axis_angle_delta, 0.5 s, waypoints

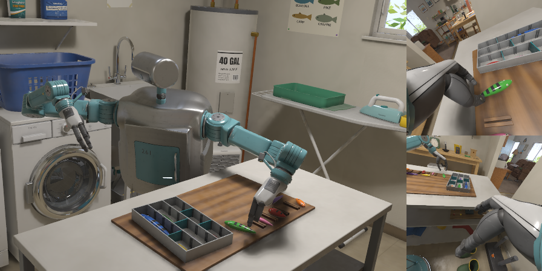R 439 -171 151, -24 41 -88, 87 50 0, 96, tips 15 -12 123, 21 106 124, 4 106 125. L 620 465 61, -6 -25 -97, -98 21 0, 20, tips 15 -23 125, 15 -71 125, 7 -44 74. Base. Camera 1762 556 674, -93 -21 -31, -25 97 7

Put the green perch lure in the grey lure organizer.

right position: 0.0 0.0 0.0
left position: -1.2 -4.6 -3.1; rotation: 0.74 -0.17 -0.65 6.4; gripper: 2.1; thumb: 0.0 0.1 0.0; index: 0.0 -0.1 0.0; middle: 0.0 0.0 0.0
base: 0.0 0.0 0.0
